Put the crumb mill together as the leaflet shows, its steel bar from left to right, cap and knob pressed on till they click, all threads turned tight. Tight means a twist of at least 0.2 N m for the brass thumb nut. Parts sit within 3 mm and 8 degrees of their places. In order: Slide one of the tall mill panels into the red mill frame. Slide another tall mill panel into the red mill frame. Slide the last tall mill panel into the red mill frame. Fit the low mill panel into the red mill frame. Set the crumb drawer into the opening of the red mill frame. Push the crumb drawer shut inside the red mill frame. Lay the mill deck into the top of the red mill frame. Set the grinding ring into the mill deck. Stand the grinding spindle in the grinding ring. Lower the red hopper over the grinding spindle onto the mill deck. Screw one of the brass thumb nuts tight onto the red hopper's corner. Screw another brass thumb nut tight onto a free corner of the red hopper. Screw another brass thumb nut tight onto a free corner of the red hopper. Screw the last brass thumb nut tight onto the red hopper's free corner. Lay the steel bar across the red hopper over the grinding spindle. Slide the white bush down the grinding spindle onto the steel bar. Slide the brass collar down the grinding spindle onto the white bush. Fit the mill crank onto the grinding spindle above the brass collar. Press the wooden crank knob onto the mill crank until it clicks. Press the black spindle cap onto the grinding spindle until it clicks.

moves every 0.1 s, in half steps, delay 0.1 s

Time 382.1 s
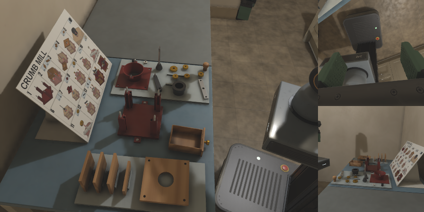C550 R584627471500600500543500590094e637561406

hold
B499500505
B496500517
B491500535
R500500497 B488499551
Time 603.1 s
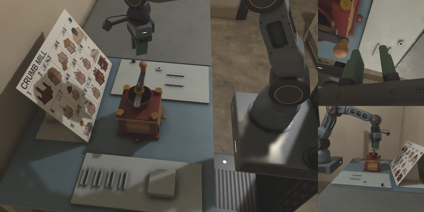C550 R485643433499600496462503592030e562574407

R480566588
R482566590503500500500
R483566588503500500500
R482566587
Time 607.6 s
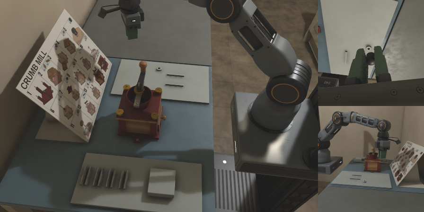C550 R477647458500600501475499597015e552584416

R513470399499524499500
R513476399499524501500
R513478396499524501500
R513478396500526500500
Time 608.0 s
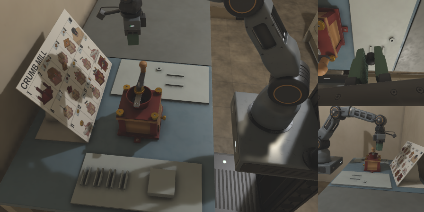C550 R480640436500600500493500600015e560575405

R513480396499526499500
R512480397499524499500
R512482397500524500500
R513488396500524500500
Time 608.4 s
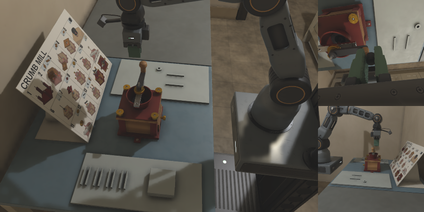C550 R483636414500600501512499599015e566569396

R513508404497522500500
R511528420497520500500
R505540452500512500500
R501542480500504500500
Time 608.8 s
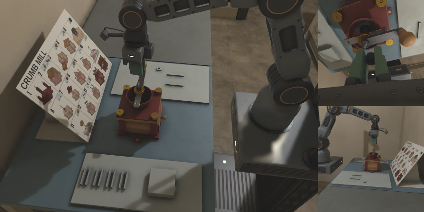C550 R486639395500600500527500596015e568568391

R500528497
hold
hold
hold
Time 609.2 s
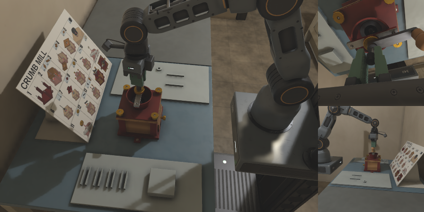C550 R486643394501600500528500596015e568568391

hold
hold
R500506500
R499512501
R500518503
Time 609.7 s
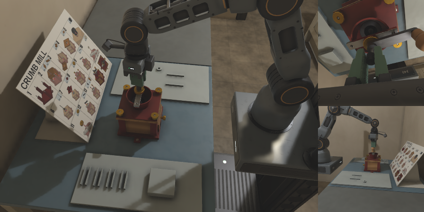C550 R486645394500600500528500596015e567569391

R501518501
R501516499
R500514500
R500512500
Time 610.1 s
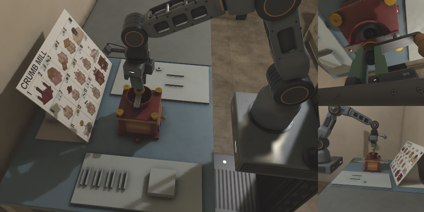C550 R486647394500600500528500596015e566569391

R501516501499500499500
R501518501
R501516501
R501510501
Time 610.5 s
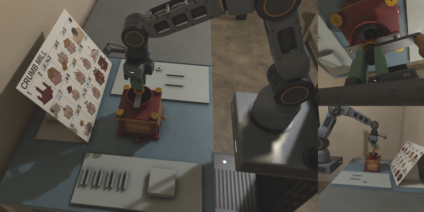C550 R486648394500600499528501596015e566569391

R501502501
R501496501
R501490501
hold
hold
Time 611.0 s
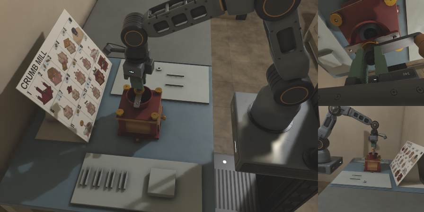C550 R486647394500600499528500596015e567569391

hold
R500504497504500499500
R500506494507500499512
R500506494
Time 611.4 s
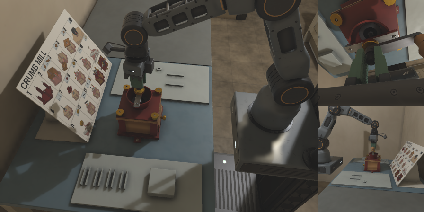C550 R486647394501600501528499596015e566569391

hold
R500500500
hold
hold
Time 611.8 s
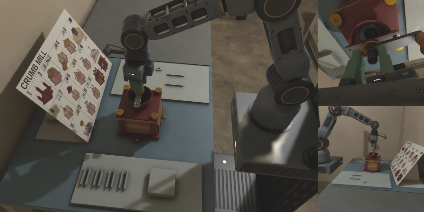C550 R486648393501600503528497596027e566569391

hold
R500480500
R503460500
R517444498
R536442495500500500533
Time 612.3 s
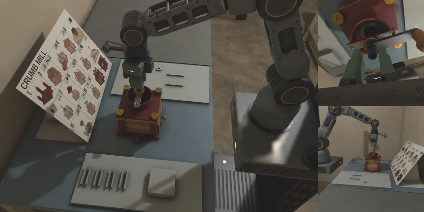C550 R487642393501600503528497596027e569568391

R567456490497500500500
R594474487
R605486485
R603492485497500500500
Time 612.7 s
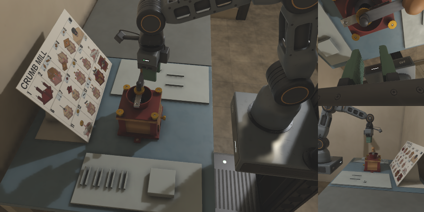C550 R503634391501600501528499596039e588562390

R580496490
R554496494
R527498497
hold
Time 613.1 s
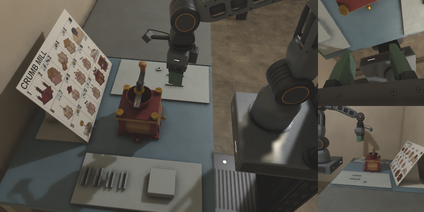C550 R518632389500600500528500596060e600560390

hold
hold
hold
hold
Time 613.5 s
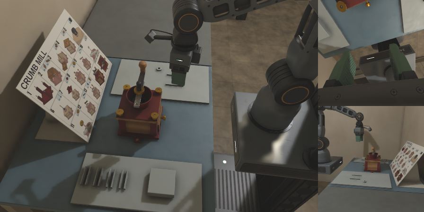C550 R518632389501600500528500596060e600560390

hold
hold
hold
hold
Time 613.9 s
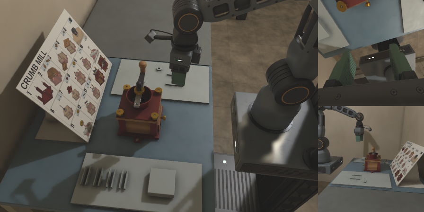C550 R518632389501600500528500596060e600560390

hold
hold
hold
hold
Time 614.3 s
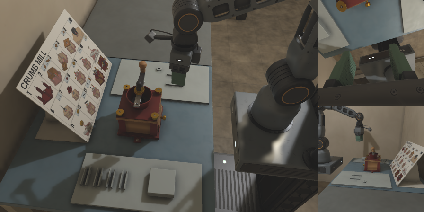C550 R518632389501600500528500596060e600560390

done
